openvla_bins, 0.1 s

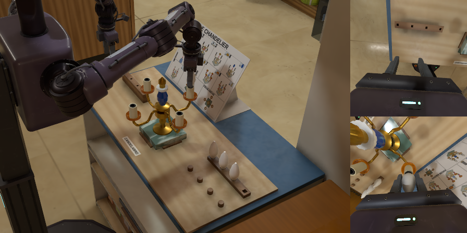R 58 -139 1759, -1 78 62, 10 -62 78, 34. L -277 -265 1948, -1 78 62, 51 54 -67, 52. Base. Camera 2022, 1 -78 -62

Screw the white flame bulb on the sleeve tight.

128 128 128 127 160 153 65 128 128 128 128 128 128 120 128 128 128
